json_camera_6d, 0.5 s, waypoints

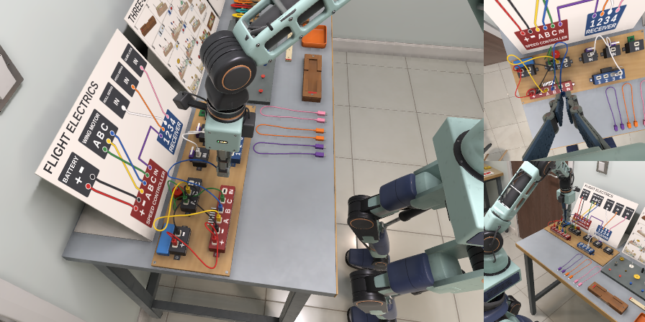R -38 11 729, -6 54 84, 10 -83 55, 8. Base. Camera 764, -1 -57 -82
{"arm": {"position": [-0.038, 0.011, 0.729], "rotation": [-0.993, -0.115, 0.000, 0.097, -0.832, 0.547], "gripper": 0.008}, "base": [0.000, 0.000, 0.000]}

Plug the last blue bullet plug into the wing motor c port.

{"arm": {"position": [-0.101, 0.009, 0.751], "rotation": [-0.901, -0.327, -0.286, 0.125, -0.825, 0.551], "gripper": 0.000}, "base": [0.000, 0.000, 0.000]}
